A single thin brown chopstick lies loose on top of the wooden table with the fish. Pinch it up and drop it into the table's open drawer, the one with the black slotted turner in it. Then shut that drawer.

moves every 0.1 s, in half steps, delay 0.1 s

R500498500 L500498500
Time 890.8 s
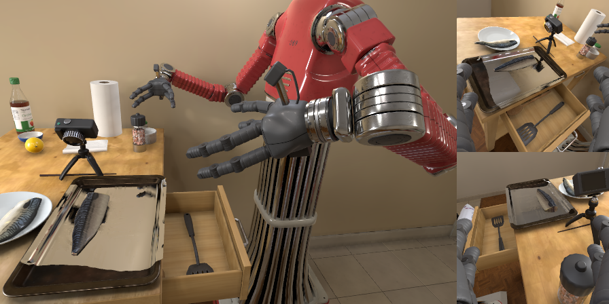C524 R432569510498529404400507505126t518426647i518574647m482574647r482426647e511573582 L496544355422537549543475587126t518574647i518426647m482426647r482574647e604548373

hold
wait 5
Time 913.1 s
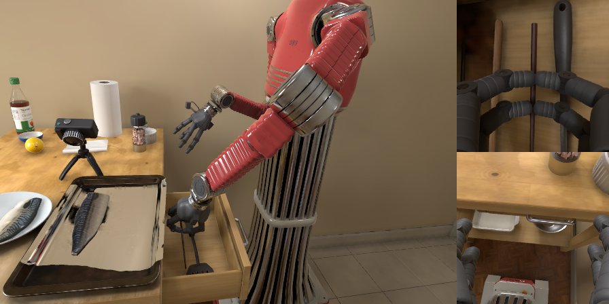C524 R459607509436574481470499595126t518426647i518574647m482574647r482426647e558586569 L471645424465587536593529521000t518508630i518495630m482492631r482509631e532530370

Lt500501499i500498499m500501498r500498498
Lt500505500i500493500m500495499r500504499
Lt500508501i500489500m500492499r500507499
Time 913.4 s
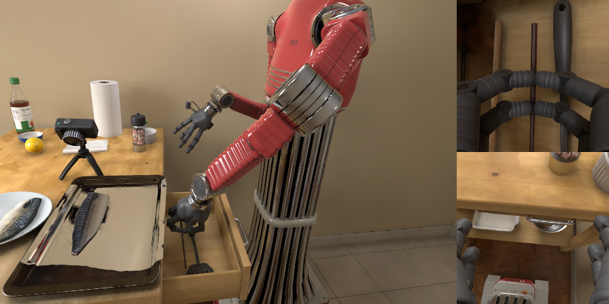C524 R459607509436574481470499595126t518426647i518574647m482574647r482426647e558586569 L471645424465587536593529521000t518510630i518493630m482491630r482509630e532530370

Lt500507501i500490501m500492500r500508500
hold
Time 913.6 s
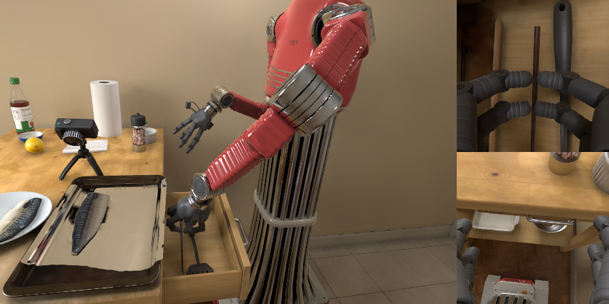C524 R459607509436574481470499595126t518426647i518574647m482574647r482426647e558586569 L471645424465587536593529521010t518514631i518488630m482487630r482513630e532530370

hold
hold
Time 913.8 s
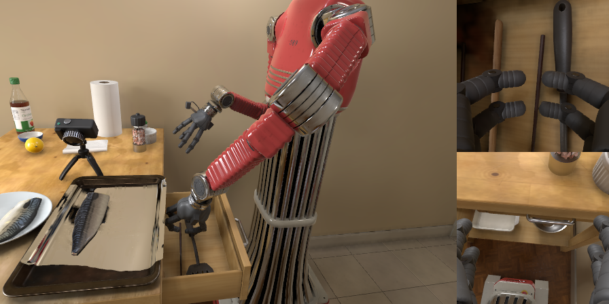C524 R459607509436574481470499595126t518426647i518574647m482574647r482426647e558586569 L471645424465587536593529521016t518516631i518484631m482484631r482516630e532530370

hold
hold
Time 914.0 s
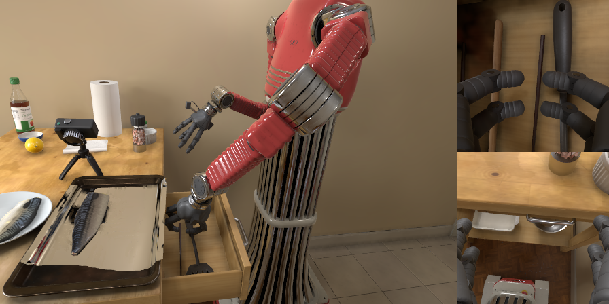C524 R459607509436574481470499595126t518426647i518574647m482574647r482426647e558586569 L471645424465587536593529521017t518517631i518484631m482484631r482517631e532530370

L511476503
L523450505500500497500
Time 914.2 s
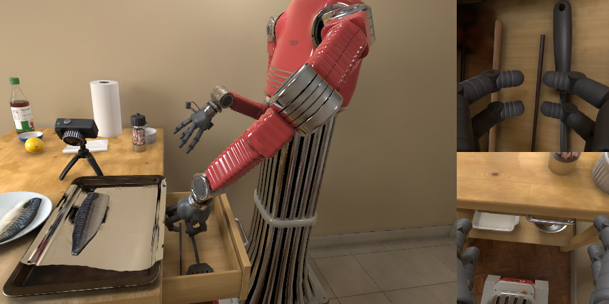C524 R459607509436574481470499595126t518426647i518574647m482574647r482426647e558586569 L471643424465587536593529521017t518517631i518483631m482484631r482517631e533529369

L537426505501500496500
L548416508501500496500
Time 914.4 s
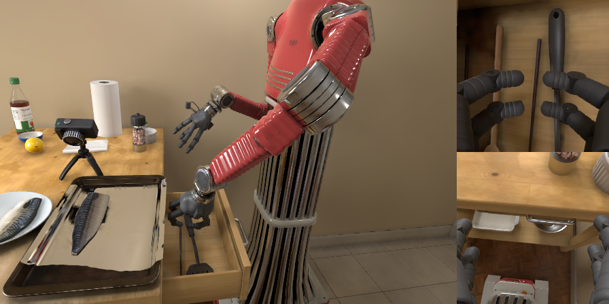C524 R459607509436574481470499595126t518426647i518574647m482574647r482426647e558586570 L476634425467587536594528521017t518517631i518483631m482484631r482517631e537526365

L568418510501500493500
L585432512503500491500
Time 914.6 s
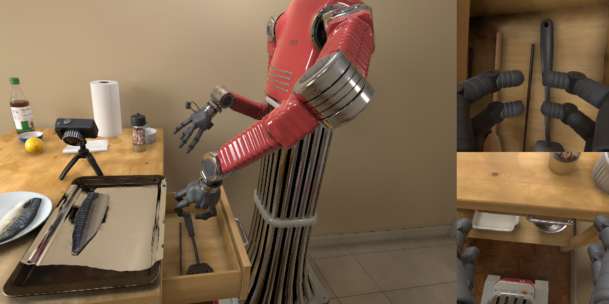C524 R459607509436574481470499595126t518426647i518574647m482574647r482426647e558586570 L481627425468588536594526521017t518517631i518483631m482484631r482517631e544521361

L599458512503500491500
L608480512503502489500
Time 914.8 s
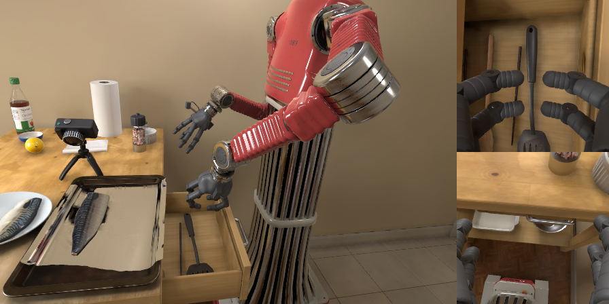C524 R459607509436574481470499595126t518426647i518574647m482574647r482426647e558586570 L492623427471588537595523521017t518517631i518483631m482484631r482517631e552519358

L609494511503502489500
L611500512503500489500e555490486
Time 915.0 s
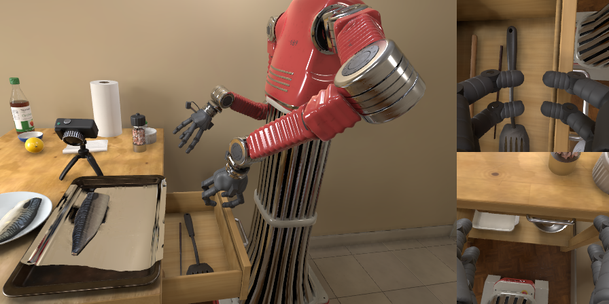C524 R459607509436574481470499595126t518426647i518574647m482574647r482426647e558586570 L503622428475589537596519521017t518517631i518483631m482484631r482517631e558518356

L612502513503500489500e554490488
L611504512503500489500e549492492
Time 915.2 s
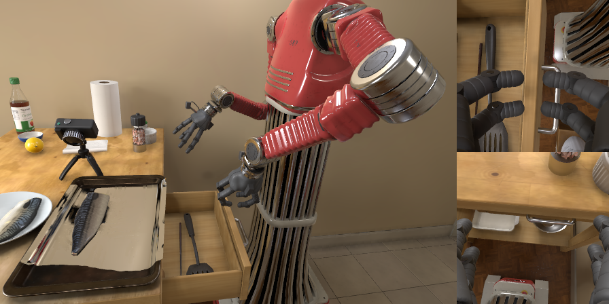C524 R459607509436574481470499595126t518426647i518574647m482574647r482426647e558586569 L515622429478590538597515521017t518517631i518483631m482484631r482517631e564517355

L605518512503500491500
L595534511503502494500
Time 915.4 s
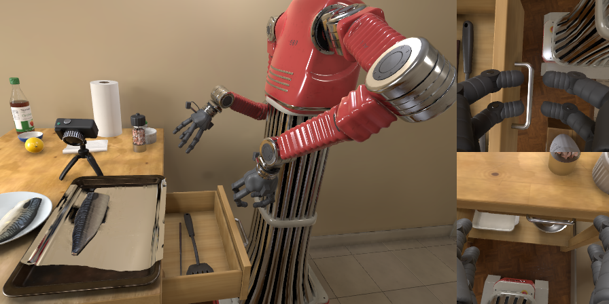C524 R459607509436574481470499595126t518426647i518574647m482574647r482426647e558586570 L528625430481590539597511521017t518517631i518483631m482484631r482517631e569516354

L577558507501502499500
L551572505500500503500
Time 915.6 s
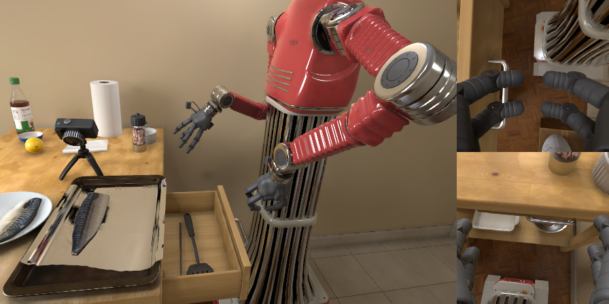C524 R459607509436574481470499595126t518426647i518574647m482574647r482426647e558586570 L535632431481590539597511521017t518517631i518483631m482484631r482517631e571519355

L528566505499500504500e516554515
L513552504499500504500e527550515
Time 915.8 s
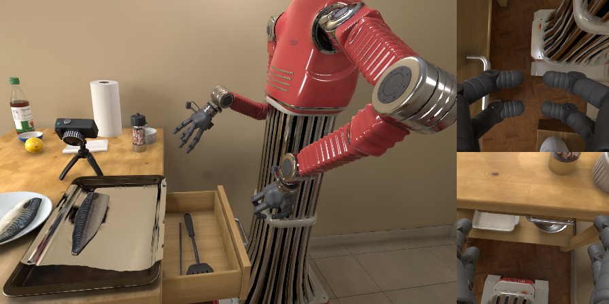C524 R459607509436574481470499595126t518426647i518574647m482574647r482426647e558586570 L538639432480590539597513521017t518517631i518483631m482484631r482517631e572525356

L504540499497500506500e534542513
L503540500499500507500e534540516
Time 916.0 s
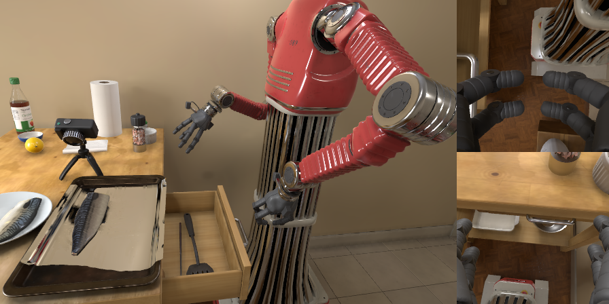C524 R459607509436574481470499595126t518426647i518574647m482574647r482426647e558586569 L538642431479590539597514521017t518517631i518483631m482484631r482517631e576530358

L500544500499500507500e539546520
L496548499497500509500e544550526
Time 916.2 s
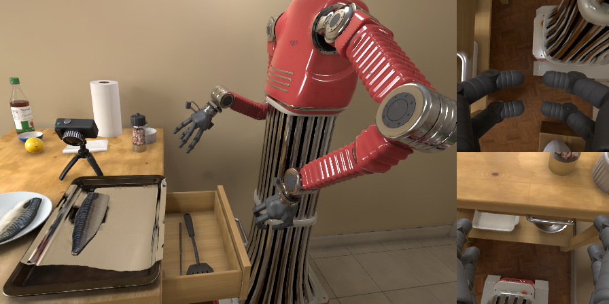C524 R459607509436574481470499595126t518426647i518574647m482574647r482426647e558586570 L538647431476589538596517521017t518517631i518483631m482484631r482517631e579534360

L494554500497500509500e547554532
L483544498497500514500e547550534
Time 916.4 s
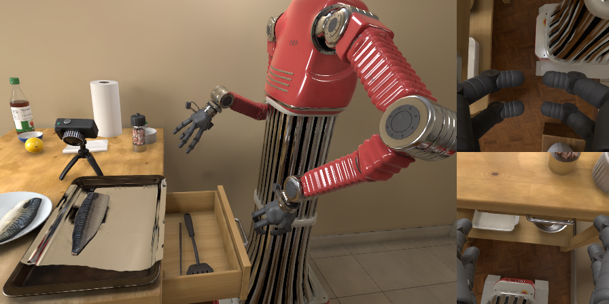C524 R459607509436574481470499595126t518426647i518574647m482574647r482426647e558586569 L537654431473589538596521520017t518517631i518483631m482484631r482517631e584540363

L466528495496500518500e549544533
L459512491496498518500e540534528
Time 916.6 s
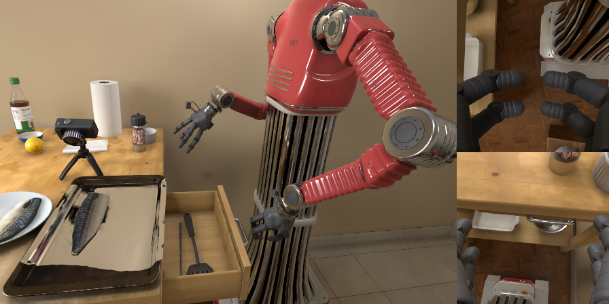C524 R459607509436574481470499595126t518426647i518574647m482574647r482426647e558586570 L533656431467587537594528520017t518517631i518483631m482484631r482517631e589544366

L457502492496498516500e524524521
L446498490497500511500e499518513
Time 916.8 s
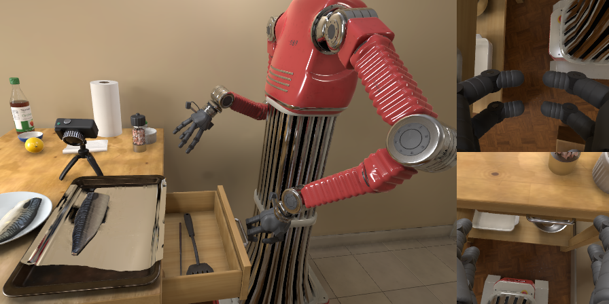C524 R459607509436574481470499595126t518426647i518574647m482574647r482426647e558586569 L530657430463586536593531520017t518517631i518483631m482484630r482517631e592547368

L430496489
L408498486
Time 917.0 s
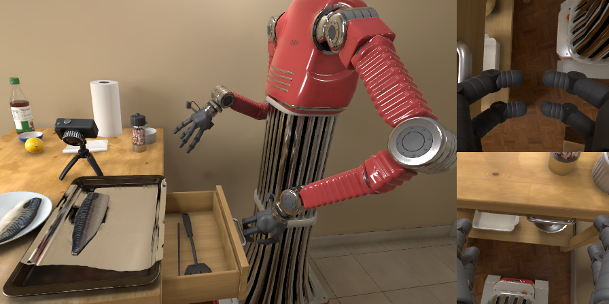C524 R460606509436574481470499595126t518426647i518574647m482574647r482426647e558586570 L525656429460585535592535520017t518517631i518483631m482487630r482517631e591548369

L398498485m500495501
L396498484500502497500m500494502
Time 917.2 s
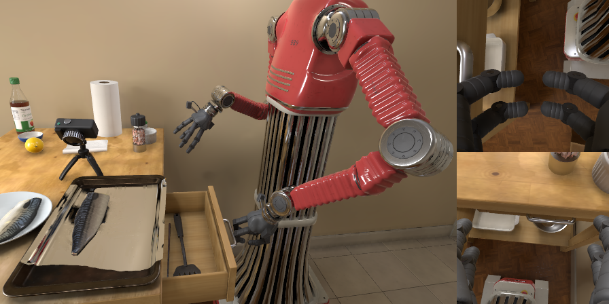C524 R459607509436574481470499595126t518426647i518574647m482574647r482426647e558586570 L513657427459585534591535521017t518517631i518483631m482487630r482517631e585550369

L401496485m500494502
L401496485m500493502
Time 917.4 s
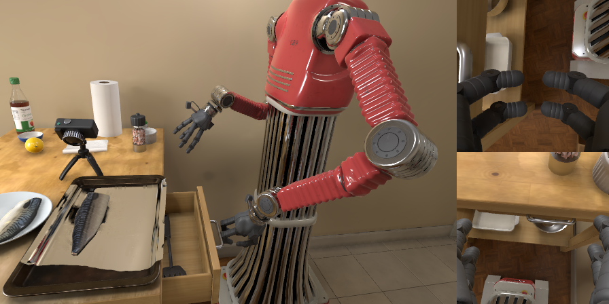C524 R459607509436574481470499595126t518426647i518574647m482574647r482426647e558586570 L506657426459585534591535521017t518517631i518483631m482486630r482517631e578551369

L399496484m500493501
L401496485m500493501
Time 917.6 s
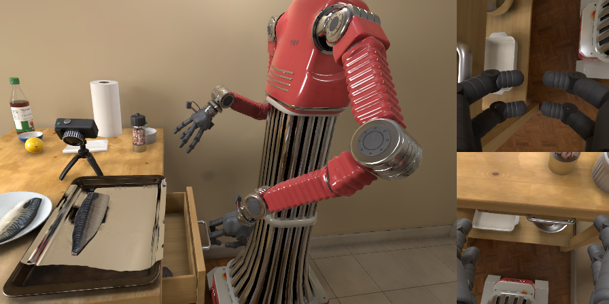C524 R459607509436574481470499595126t518426647i518574647m482574647r482426647e558586570 L497657424459585534591535521017t518517631i518483631m482485631r482517631e570551370

L404494485m500493501
L406494485
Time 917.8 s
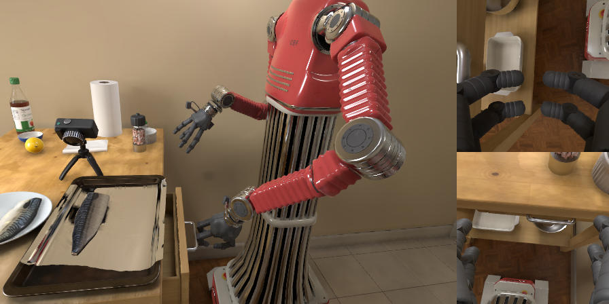C524 R459607509436574481470499595126t518426647i518574647m482574647r482426647e558586570 L488657422460585534591535521017t518517631i518483631m482484631r482517631e563551370

L408494486
L415494488
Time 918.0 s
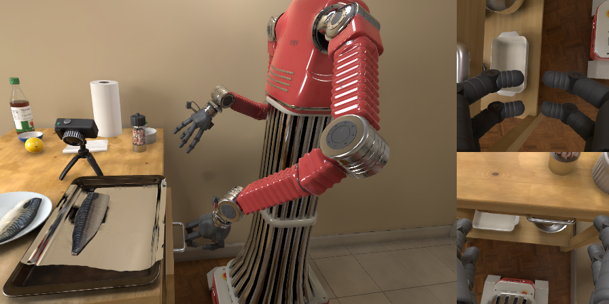C524 R459607509436574481470499595126t518426647i518574647m482574647r482426647e558586570 L478657421460585534591535521017t518517631i518483631m482483631r482517631e556551372

L429492490
L450492494
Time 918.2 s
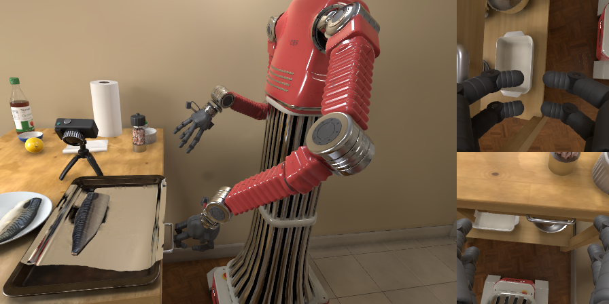C524 R459607509436574481470499595126t518426647i518574647m482574647r482426647e558586570 L473657419460585534591535521017t518517631i518483631m482483631r482517631e551550373

hold
hold
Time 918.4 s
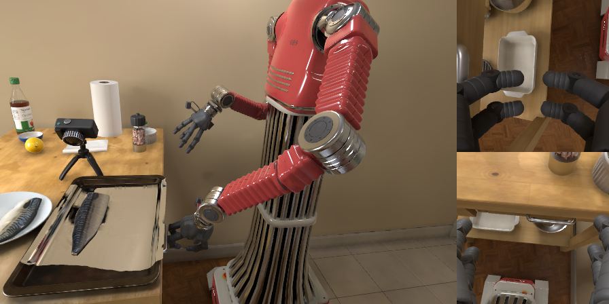C524 R459607509436574481470499595126t518426647i518574647m482574647r482426647e558586570 L472657419460585534591535521017t518517631i518483631m482483631r482517631e549550374

hold
L487492502
L483494500
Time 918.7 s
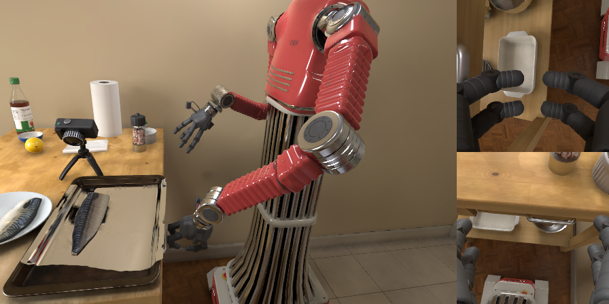C524 R459607509436574481470499595126t518426647i518574647m482574647r482426647e558586570 L472657419460585534591535521017t518517631i518483631m482483631r482517631e549550374

L479494499
L479494499
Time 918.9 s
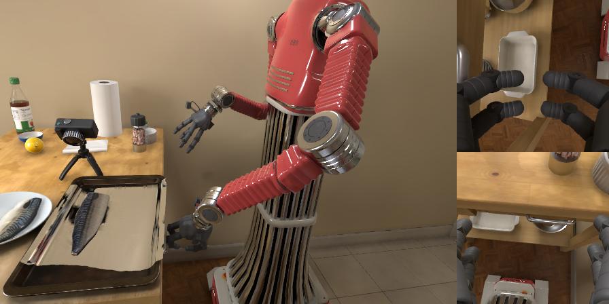C524 R459607509436574481470499595126t518426647i518574647m482574647r482426647e558586570 L470657419460585534591535521017t518517631i518483631m482483631r482517631e549551374

L479494499
L479494499
